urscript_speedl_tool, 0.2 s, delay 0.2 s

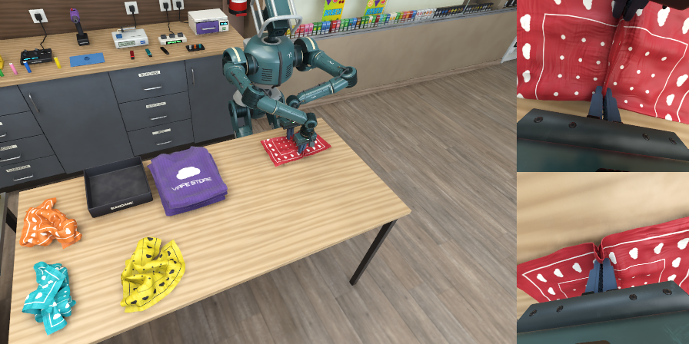R 287 1087 1225, -5 100 8, -90 -1 -43, 3. L 236 1088 1335, 4 99 -10, -91 -1 -42, 4. Base. Camera 1102, 4 72 70, 100 -6 0

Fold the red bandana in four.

speedl(in_tool([-0.009, 0.000, -0.058, 0.00, 0.00, 0.00]), a=5) # right
rq_move(255) # right
speedl(in_tool([0.007, 0.001, -0.059, 0.00, 0.00, 0.00]), a=5) # left
rq_move(240) # left
set_base([0.000, 0.000, 0.00])
